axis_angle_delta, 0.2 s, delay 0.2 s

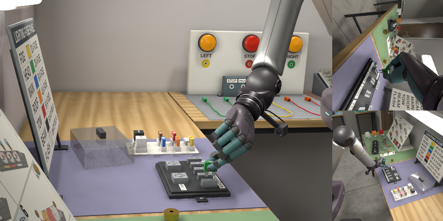R 439 422 913, 69 26 -67, -30 95 6, 0, tips 14 38 125, 16 56 126, 6 44 64, -10 42 58, -22 41 53. Camera 406 1306 1231, 14 -96 -23, -99 -15 3

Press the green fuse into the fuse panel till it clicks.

position: 0.0 0.1 -0.3; rotation: 0.37 -0.05 0.93 0.9; gripper: 0.0; thumb: 0.2 0.8 -0.3; index: 0.1 -0.8 -0.3; middle: 0.0 0.0 0.0; ring: 0.0 0.0 0.0; little: 0.1 -0.1 0.1
